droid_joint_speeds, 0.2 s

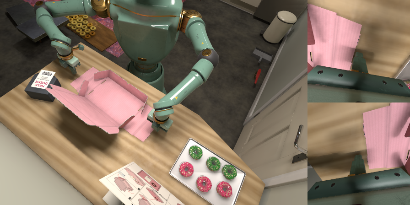R joints 72 77 -60 128 121 -113 110, 405 -343 32, -1 0 -100, 40 92 0, 0. L joints 114 22 -117 65 134 -86 39, 641 183 23, 0 -1 -100, 40 91 -1, 0. Torso joints 213. Base. Camera 1021 162 873, -53 -2 -85, -18 98 8

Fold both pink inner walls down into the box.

[-0.16, -0.01, -0.04, -0.04, -0.25, 0.20, -0.09, 1.00, -0.06, -0.01, 0.00, 0.00, -0.06, 0.06, -0.01, 1.00, 0.000, 0.000, 0.000, 0.00]
